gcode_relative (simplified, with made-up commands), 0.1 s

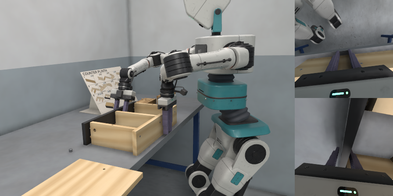R 563 -49 32, 20 31 -93, -86 51 -1, 40. L 323 85 17, 1 0 -100, 49 87 0, 36. Base. Camera 481 1179 420, -6 -98 -21, -100 7 -3

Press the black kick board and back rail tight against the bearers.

T1 G91 G1 X-0.1 Y-0.1 Z10.2
T2 G91 G1 X-2.7 Y1.5 Z-0.1
